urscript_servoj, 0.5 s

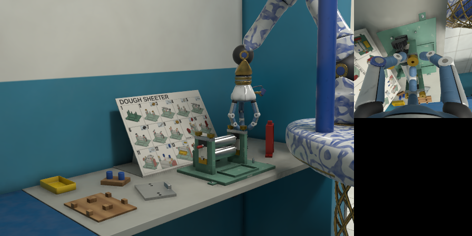R joints -29 21 32 129 -19 35 -93, 242 294 156, 0 0 -100, -98 19 0, 33, tips 0 -25 147, 21 12 147, -22 12 146. Torso joints 589. Base. Camera -1122 774 407, 97 -17 -15, -18 -98 -3
servoj([-0.5113, 0.3586, 0.5652, 2.2551, -0.3348, 0.6024, -1.6247])
rq_move(195)
set_thumb([0.000, -0.025, 0.147])
set_index([0.021, 0.012, 0.147])
set_middle([-0.022, 0.012, 0.146])
set_torso([0.589])
set_base([0.000, 0.000, 0.0000])

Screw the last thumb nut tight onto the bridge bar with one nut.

servoj([-0.3047, 0.4151, 0.8069, 2.2614, -0.5089, 0.6392, -2.5770])
rq_move(196)
set_index([0.021, 0.012, 0.146])
